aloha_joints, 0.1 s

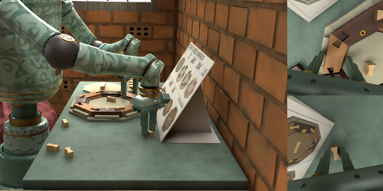R joints 66 31 -81 74 95 -93 -72, 523 -203 843, 0 0 -100, -60 -80 0, 27. L joints 34 22 -46 104 88 -136 64, 410 135 860, 0 0 -100, -60 -80 0, 55. Torso joints 377. Base. Camera 611 -1245 1284, -10 95 -29, 99 11 2
[0.597, 0.390, -0.796, 1.813, 1.540, -2.371, 1.116, 0.50, 1.155, 0.536, -1.405, 1.290, 1.666, -1.622, -1.252, 0.24, 0.377, 0.000, 0.000, 0.000]

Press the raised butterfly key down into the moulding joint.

[0.595, 0.393, -0.795, 1.812, 1.539, -2.368, 1.112, 0.29, 1.155, 0.536, -1.405, 1.290, 1.666, -1.622, -1.252, 0.24, 0.376, 0.000, 0.000, 0.000]
